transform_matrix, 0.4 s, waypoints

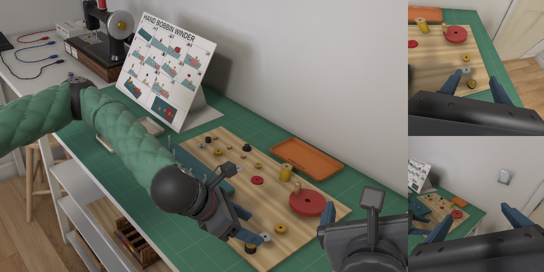R 627 -396 300, 89 42 -17, 45 -79 43, 110. L 642 -170 79, 65 -39 -65, -51 -86 0, 63. Camera 129 -547 716, 59 60 -54, 71 -70 1
right matrix: -0.047 0.447 0.893 0.627 0.458 -0.785 0.417 -0.396 0.888 0.428 -0.167 0.300; gripper: 0.110
left matrix: 0.556 -0.514 0.653 0.642 -0.331 -0.858 -0.394 -0.170 0.763 0.003 -0.647 0.079; gripper: 0.063

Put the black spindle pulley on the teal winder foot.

right matrix: -0.048 0.447 0.893 0.626 0.459 -0.785 0.417 -0.396 0.887 0.430 -0.167 0.300
left matrix: 0.555 -0.516 0.652 0.643 -0.333 -0.856 -0.395 -0.170 0.762 0.002 -0.647 0.028; gripper: 0.041
